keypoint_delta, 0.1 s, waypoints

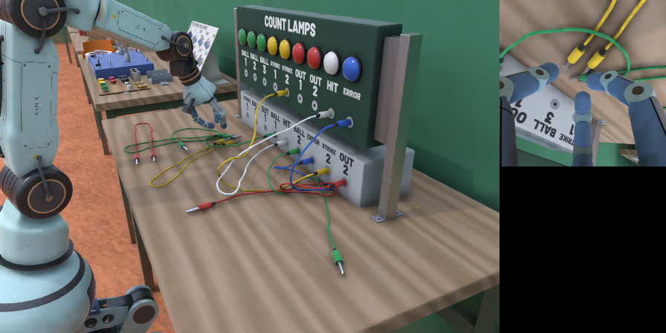R -115 392 1124, 34 91 25, -68 5 73, 27, tips 0 -35 147, 11 7 146, -13 8 147. Base. Camera 473, -1 43 90, 100 3 0

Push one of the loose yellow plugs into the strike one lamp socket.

R514530512497500498507500494t500500500i500500500m500500500 B500500500
